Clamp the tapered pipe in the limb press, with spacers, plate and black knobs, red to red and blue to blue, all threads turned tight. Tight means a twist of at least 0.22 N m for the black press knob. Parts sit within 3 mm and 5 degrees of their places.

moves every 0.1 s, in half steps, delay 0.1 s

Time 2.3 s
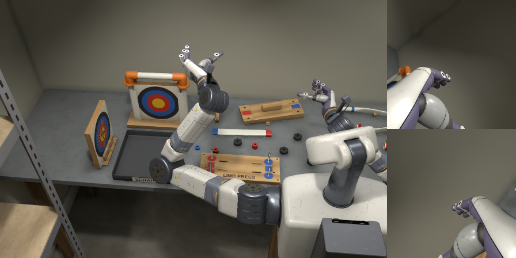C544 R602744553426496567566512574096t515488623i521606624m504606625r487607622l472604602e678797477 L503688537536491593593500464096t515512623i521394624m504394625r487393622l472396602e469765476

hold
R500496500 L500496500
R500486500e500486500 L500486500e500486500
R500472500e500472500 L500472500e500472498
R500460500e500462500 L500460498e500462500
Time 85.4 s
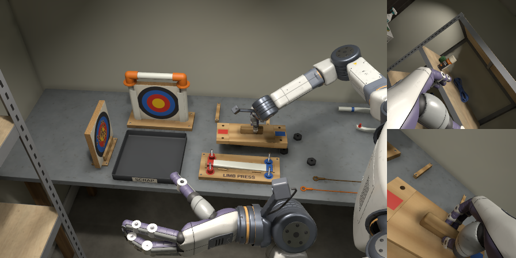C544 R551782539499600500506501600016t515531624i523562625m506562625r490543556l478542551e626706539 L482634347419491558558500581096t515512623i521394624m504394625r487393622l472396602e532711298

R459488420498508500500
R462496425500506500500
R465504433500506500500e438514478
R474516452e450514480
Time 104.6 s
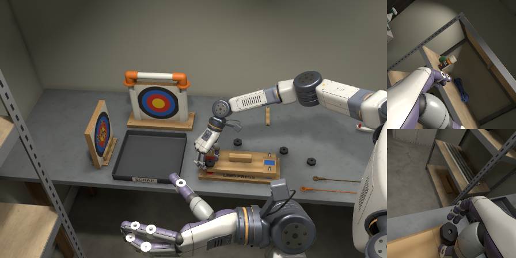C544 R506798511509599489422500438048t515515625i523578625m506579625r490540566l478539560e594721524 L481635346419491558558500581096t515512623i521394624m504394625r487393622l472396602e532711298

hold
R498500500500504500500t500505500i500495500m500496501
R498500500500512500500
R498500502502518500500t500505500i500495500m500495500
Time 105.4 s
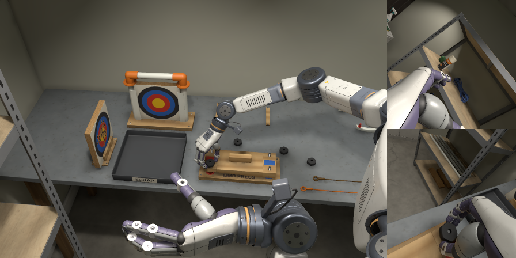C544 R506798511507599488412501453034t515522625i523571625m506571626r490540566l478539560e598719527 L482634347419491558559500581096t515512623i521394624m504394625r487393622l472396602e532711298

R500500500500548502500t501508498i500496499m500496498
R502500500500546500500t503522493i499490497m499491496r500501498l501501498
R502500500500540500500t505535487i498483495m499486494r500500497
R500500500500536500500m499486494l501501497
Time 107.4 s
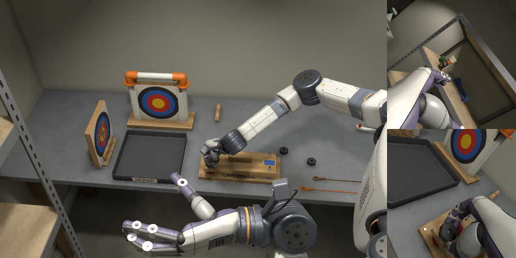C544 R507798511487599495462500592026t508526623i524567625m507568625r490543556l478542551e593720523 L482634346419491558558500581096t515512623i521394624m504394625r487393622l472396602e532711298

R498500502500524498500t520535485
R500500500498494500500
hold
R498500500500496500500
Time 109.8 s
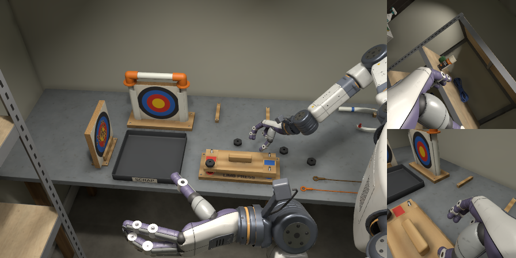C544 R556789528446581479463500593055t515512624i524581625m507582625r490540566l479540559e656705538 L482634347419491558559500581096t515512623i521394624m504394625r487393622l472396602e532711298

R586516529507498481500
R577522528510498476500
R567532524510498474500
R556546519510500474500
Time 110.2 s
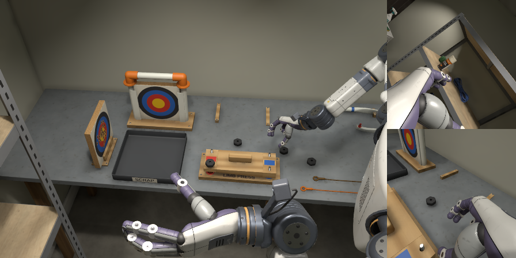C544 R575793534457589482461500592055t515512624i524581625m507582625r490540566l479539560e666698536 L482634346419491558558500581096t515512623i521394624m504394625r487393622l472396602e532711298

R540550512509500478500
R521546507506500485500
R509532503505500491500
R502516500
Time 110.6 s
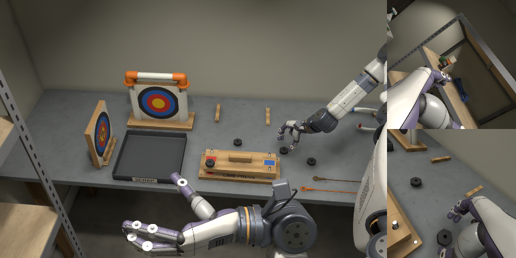C544 R585803537472595488461500592055t515512624i524581625m507582625r490540566l479539560e665699536 L482634346419491558558500581096t515512623i521394624m504394625r487393622l472396602e532711298

R500504500
hold
hold
R498510502498498500500t500506501i500495500m500495500
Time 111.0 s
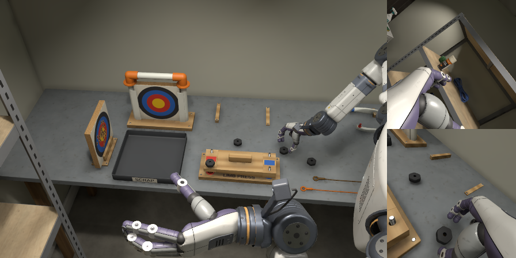C544 R585805538473596489461500592055t515512624i524581625m507582625r490540566l479539560e664701536 L482634346419491558558500581096t515512623i521394624m504394625r487393622l472396602e532711298

R497522507
R497528505500498500500i500495500m500495500
R498528500t500504500i500495500m500495500
R498522498t500504500i500495500m500495500
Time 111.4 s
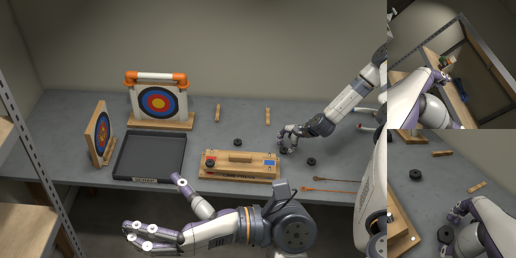C544 R584809538473596488460500592044t515517625i523576625m507577625r490540566l479539560e662703537 L482634347419491558558500581096t515512623i521394624m504394625r487393622l472396602e532711298

R498516498t500504500i500495500m500495500
R498508500t500504500i500495500m500495500
Rt500505500i500495500m500495500
R500500500t500505500i500495500m500495500
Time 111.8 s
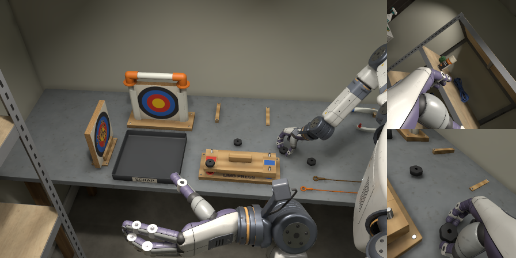C544 R584812538473596488460500592034t515522625i524570625m506570625r490540566l479539560e660705537 L482634346419491558558500581096t515512623i521394624m504394625r487393622l472396602e532711298

Rt500503499i500499499m500499499
Rt501510498i500497499m500497499r500500498l500501498
R500498500t502517495i499494498m499494497r500500497l501500497
R500486498500498500500t502518495i499492498m499492497
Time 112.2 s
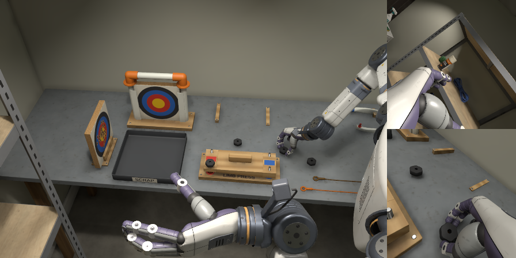C544 R584812538473596488460500592031t515523624i524569625m507570625r490540565l479539559e660705537 L482634346419491558558500581096t515512623i521394624m504394625r487393622l472396602e532711298

R497472496500494500500i499491498m500491497r500500497l501501497
R490456487500484500500t501516496i499490498r500500497l501500497
R484444476500472500500
R474440464500458500500r499500497l500500498
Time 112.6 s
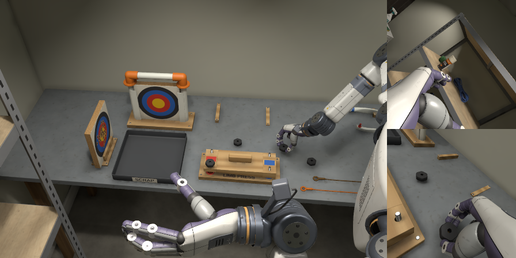C544 R583805536475596486452500588030t515524624i524569625m507569625r491540561l480539555e663702537 L482634347419491558558500581096t515512623i521394624m504394625r487393622l472396602e532711298

R468444454500448500500
R463446447500440500500r500501497l500500498
R463454445500436498500
R466462451500442500500r500501498l500501498
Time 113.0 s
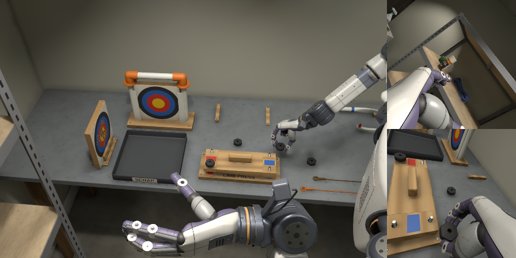C544 R576793525483596477421501562030t515524624i524569625m507569625r490541558l479540553e667696535 L482634346419491558558500581096t515512623i521394624m504394625r487393622l472396602e532711298

R471466456500448500500
R471470458500450500500
R471476456500452502500r500501499l500501499
R471482456502452502500
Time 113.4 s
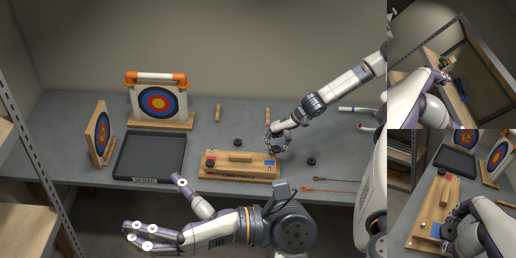C544 R570786515493596473404500527030t515524624i524569625m507569625r490541557l479541552e666696536 L482634346419491558558500581096t515512623i521394624m504394625r487393622l472396602e532711298

R471494456502450500500
R470518454500450500500r499501499l500501500e454534514
R476538463498460500500
R487540482500478500500
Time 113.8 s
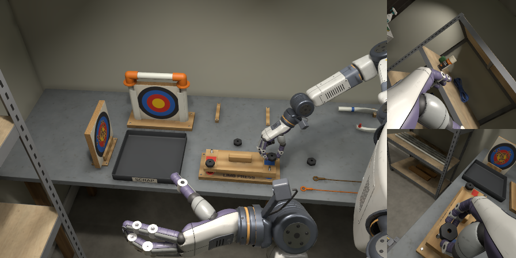C544 R564787505502596472400500491030t515524624i524569625m507569625r490542556l478542551e659702538 L482634346419491558558500581096t515512623i521394624m504394625r487393622l472396602e532711298

R499532494500492500500
R502516498
hold
hold
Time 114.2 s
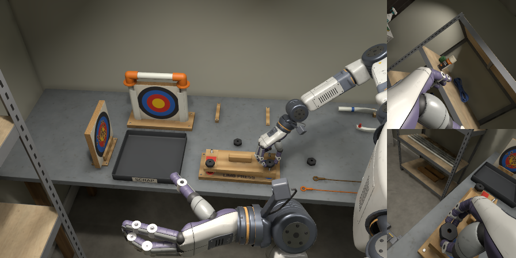C544 R563793504504596472401500485030t515524624i524569625m507569625r490543556l478542551e654706538 L482634347419491558558500581096t515512623i521394624m504394625r487393622l472396602e532711298

hold
R500500500
R504500499
R504502499
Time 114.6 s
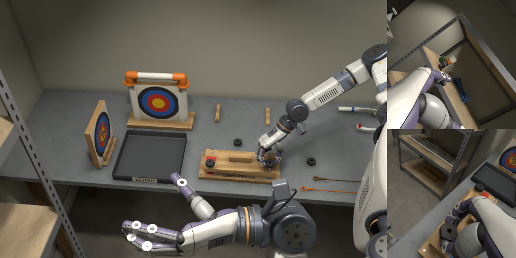C544 R563793504504596472401500485030t515524624i524569625m507569625r490543556l478542551e654706538 L482634346419491558558500581096t515512623i521394624m504394625r487393622l472396602e532711298

R502506500
R500510500
R500512500
R500512500
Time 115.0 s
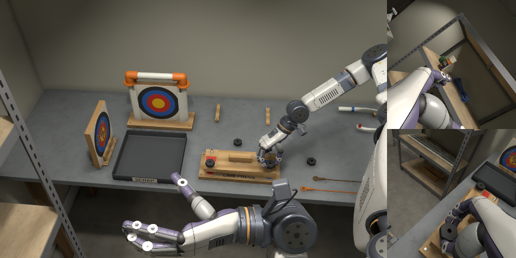C544 R563794504504596472401500485030t515524624i524569625m507569625r490543556l478542551e654706538 L482634346419491558558500581096t515512623i521394624m504394625r487393622l472396602e532711298

R500510502
R500508502
R500510500
R500508500
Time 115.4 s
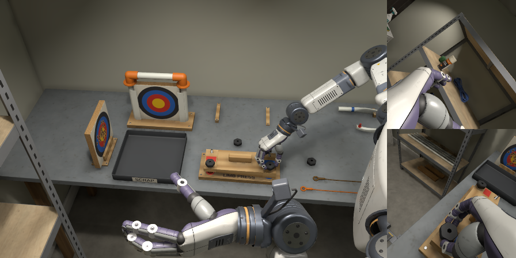C544 R563796504504596472401500485030t515524624i524569625m507569625r490543556l478542551e653707538 L482634346419491558558500581096t515512623i521394624m504394625r487393622l472396602e532711298

hold
hold
R500500500502492500500t500513497i499493498m499493498
R500500500504484499500t500505499i500497499m500497499
R500500498506474501500t500499500i500501500m500501500
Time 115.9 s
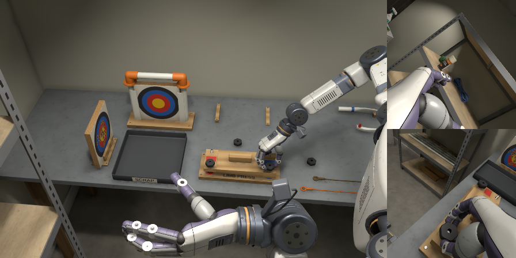C544 R563797504505596473401500483030t515524624i524569625m507569625r490543556l478542551e652708538 L482634346419491558558500581096t515512623i521394624m504394625r487393622l472396602e532711298

R500500498509468503500t500497500i500503500m501503500
R499500496509464503500t499495500i500505500m500505500
R500500498507464503500t499492500i500508500m500509500r500499502l500500502
R500500498507464503500t500494500i500506500r500498506l501498505
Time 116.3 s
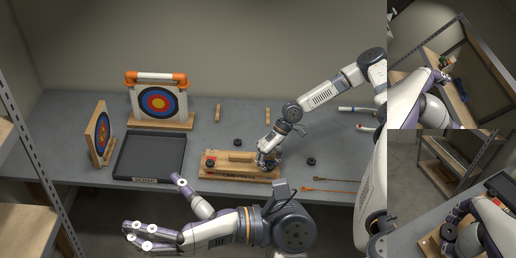C544 R563797504509598480408500461036t515521624i524572625m507572625r490543556l478542551e650710538 L482634347419491558558500581096t515512623i521394624m504394625r487393622l472396602e532711298

R500500498507464505500m500504500r500499505l501497505
R500500498507464505500r500499503l501498505
R499500496507466505500r501498503l500500503
R491498491505480503500r501498503l500500502
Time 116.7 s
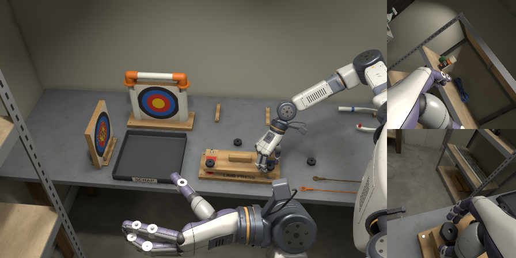C544 R564797504510599487422500438048t515515624i524578625m507579625r490541561l478539556e647712538 L482634346419491558558500581096t515512623i521394624m504394625r487393622l472396602e532711298

R485500484r500499503l500500502
R488500476
R495500468r500501501
R495500466t501506500r500501501
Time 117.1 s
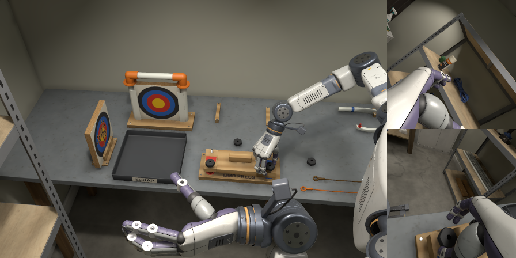C544 R561797501509599491428500431053t514510624i524578625m507579625r490539564l478540559e644714538 L482634347419491558558500581096t515512623i521394624m504394625r487393622l472396602e532711298

R487500470t501510500r500501501
R478500477t500513500
R471500486t498515500r500500501e474504500
R467500499t494516499
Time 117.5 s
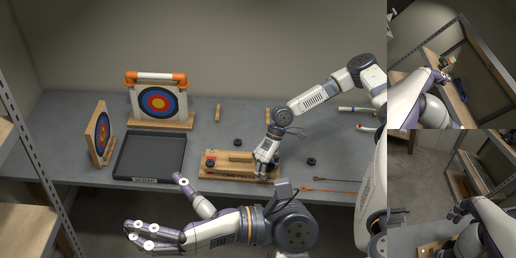C544 R560797495510599490428501431057t520507624i524578625m507579625r490540565l478540559e642715538 L483634346419491558558500581096t515512623i521394624m504394625r487393622l472396602e532711298

R467500511t492512499
R473500523t489508499
R485502531t488501499
R499502531t491495500
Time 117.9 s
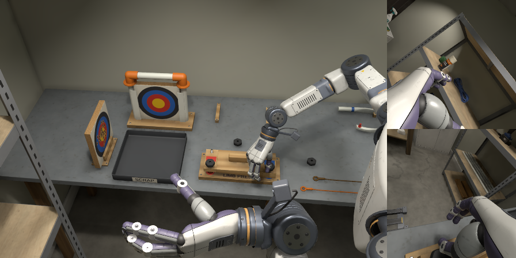C544 R554797496510599490427500431037t518527623i524578625m507579625r490540566l478540559e637716538 L482634346419491558558500581096t515512623i521394624m504394625r487393622l472396602e532711298

R511502529t493491501
R522504521t498489501
R526504512t501487502
R529502501500500498500t504487501
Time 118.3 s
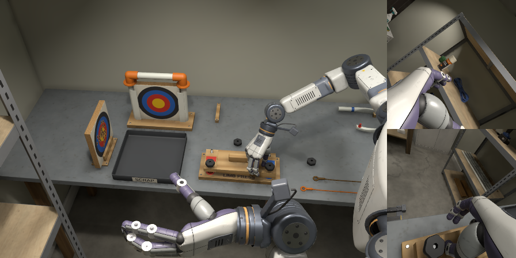C544 R555797501509599490428500431038t507525623i524578625m507579625r490540566l478540559e639715538 L482634346419491558558500581096t515512623i521394624m504394625r487393622l472396602e532711298

R529502491t507489501
R525504480t510493501
R518502473t513498502
R505500469t513503501
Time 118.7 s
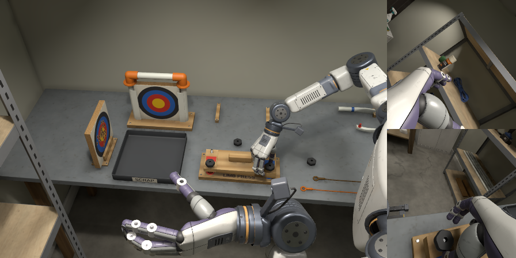C544 R560797501510599491428501431056t506508623i524578625m507579625r490540566l478540559e642714538 L482634347419491558559500581096t515512623i521394624m504394625r487393622l472396602e532711298

R491500471t511508501
R480500479t507511500
R474500488t502514500
R471500499t498514500
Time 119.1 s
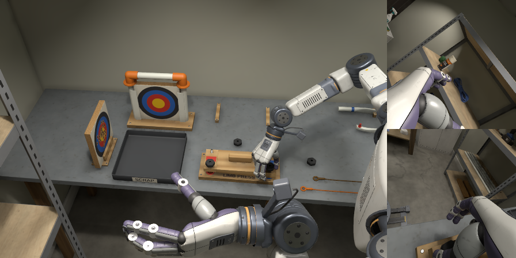C544 R560798495510599490428501431058t523505624i524578625m507579625r490540566l478540559e641715538 L482634346419491558558500581096t515512623i521394624m504394625r487393622l472396602e532711298

R469498509t496513500
R473500521t493510500
R482502529t490504500
R497504533t488498501
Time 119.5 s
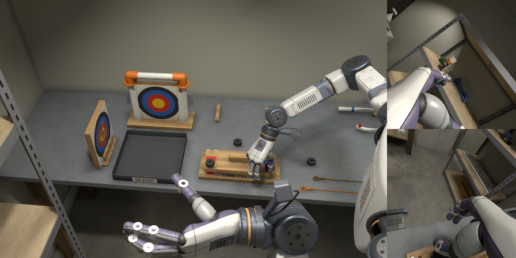C544 R555797495510599490428501431040t528523624i524578625m507579625r490540566l478540559e637717538 L482634346419491558558500581096t515512623i521394624m504394625r487393622l472396602e532711298

R509504533t487492501
R521506527t485486501
R529508520t488481501
R535508506t493478502
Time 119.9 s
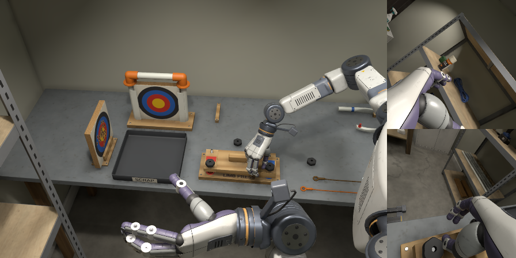C544 R554797500509599490428500431031t514532622i524578625m507579625r490540566l478540559e638716538 L481635346419491558558500581096t515512623i521394624m504394625r487393622l472396602e532711298

R534506495t500479502
R525502482t505486501
R516500473t508493501
R503500471t510500501
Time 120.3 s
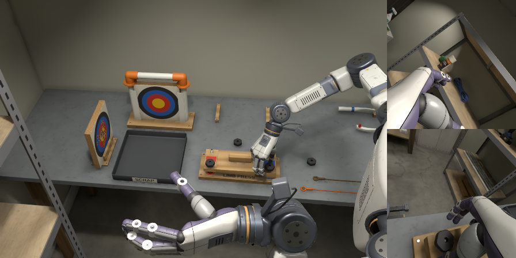C544 R560798500510599490428500431056t505507623i524578625m507579625r490540566l478540559e643715538 L482634347419491558559500581096t515512623i521394624m504394625r487393622l472396602e532711298

R492502475t511505501
R480500479t510510501
R473500486t505514500
R469498497t500517500e476504500
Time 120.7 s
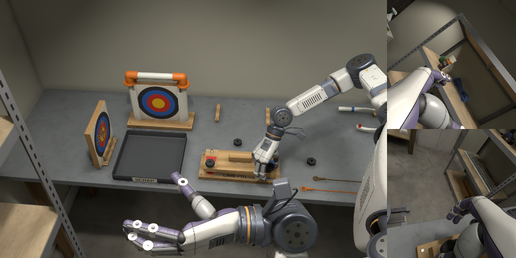C544 R560798495511599490428501431063t518500624i524578625m507579625r490540566l478540559e641716538 L482634347419491558558500581096t515512623i521394624m504394625r487393622l472396602e532711298

R467498507t496519500
R469498519t491519500
R477500532t487513500
R492504536t485504500
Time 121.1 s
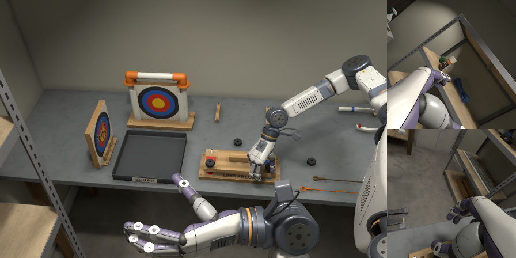C544 R555797495510599490427501431043t529520623i524578625m507579625r490540566l478540559e637716538 L482634346419491558558500581096t515512623i521394624m504394625r487393622l472396602e532711298

R508506535t487496501
R521506527t488490501
R529504518t491484502
R533504505t497481502
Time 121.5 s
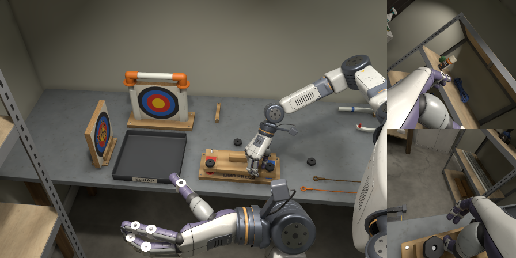C544 R555797501510599490428500431031t512532622i524578625m507579625r490540566l478540559e638716538 L481635346419491558558500581096t515512623i521394624m504394625r487393622l472396602e532711298

R531504493t501481502
R525504482t506485501
R518502473t510492501
R505500471t513498502
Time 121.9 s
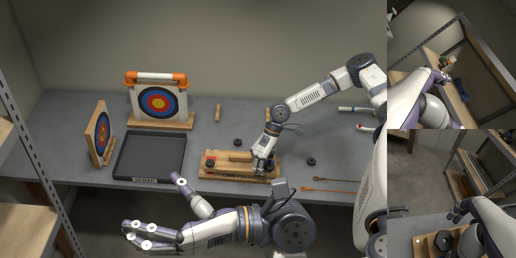C544 R560798501510599491428500431054t502510623i524578625m507579625r490540566l478540559e642714538 L482634347419491558559500581096t515512623i521394624m504394625r487393622l472396602e532711298

R497500470498498500500t515504502
R507500466498484500500t513509501
R523500470500470500500t509514501
R531502505500464500500t502511500
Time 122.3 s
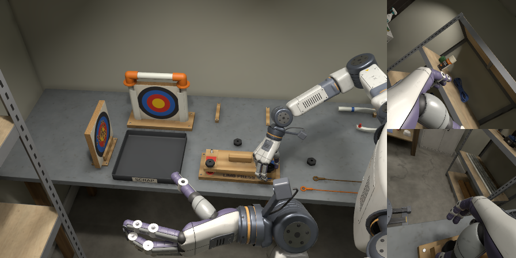C544 R562798494510599490432500427058t517505624i524578625m507579625r490540566l478540559e642715538 L482634347419491558558500581096t515512623i521394624m504394625r487393622l472396602e532711298

R527500542500462500500t497505500
R501500557500462500500t495502500
R477500546500464500500t496500500e455514497
R478500526500478500500e463508498
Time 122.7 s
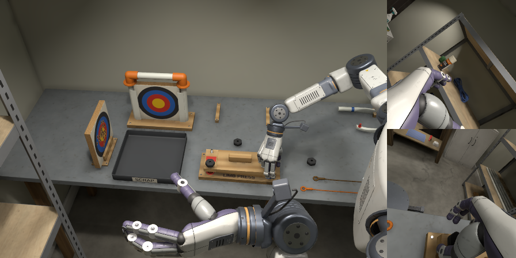C544 R566798500512599494454500411048t517515625i524578625m507579625r490540566l478540559e640716538 L482634346419491558558500581096t515512623i521394624m504394625r487393622l472396602e532711298

R491500508
hold
R502498500500500500500
hold
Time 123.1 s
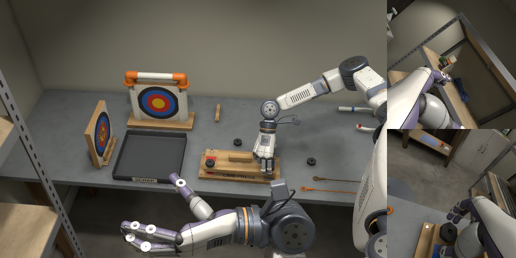C544 R563798504513599495463500407048t516515625i524578625m507579625r490540566l478540559e636717538 L481635346419491558558500581096t515512623i521394624m504394625r487393622l472396602e532711298

R498500500500502500500
R498502500500516500500
R498502500500530500500
R502500502500538500500
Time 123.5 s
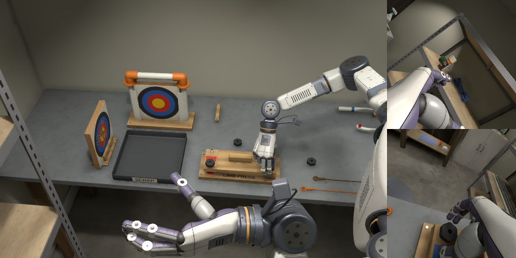C544 R563798504513599494459500409048t516515625i524578625m507579625r490540566l478540559e637717538 L482634347419491558558500581096t515512623i521394624m504394625r487393622l472396602e532711298

R502500502500538500500
R501500504500538500500
R498500500500536500500
R491500491500522500500
